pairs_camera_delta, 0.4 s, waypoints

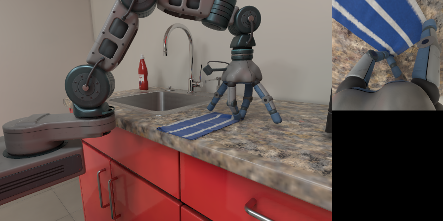R 222 11 646, 4 97 23, 77 -18 62, 0, tips 0 -8 158, 110 0 150, 0 9 159, -109 0 149. Camera 1096, -3 -97 -23

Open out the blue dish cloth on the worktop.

position x=-11 y=-20 z=+0 rotation rx=+0.0 ry=-0.5 rz=+0.4 thumb thumb_x=+0 thumb_y=+18 thumb_z=-11 index index_x=-5 index_y=+0 index_z=+3 middle middle_x=+0 middle_y=-27 middle_z=-17 ring ring_x=+10 ring_y=+0 ring_z=+6
